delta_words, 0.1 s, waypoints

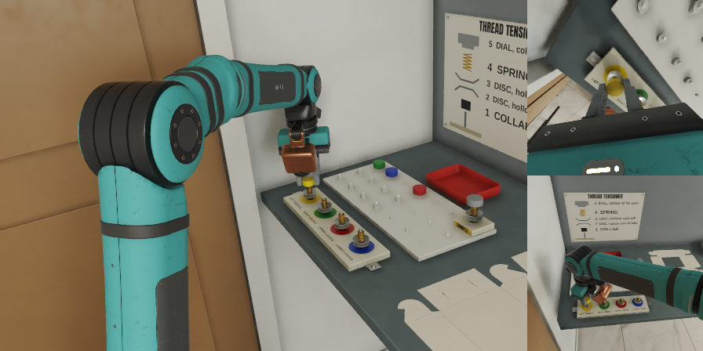R 31 535 1065, 0 100 0, 98 0 -19, 29. Camera 600, -6 43 90, 99 14 0

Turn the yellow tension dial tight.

R right 1 tipaway 0 close 6
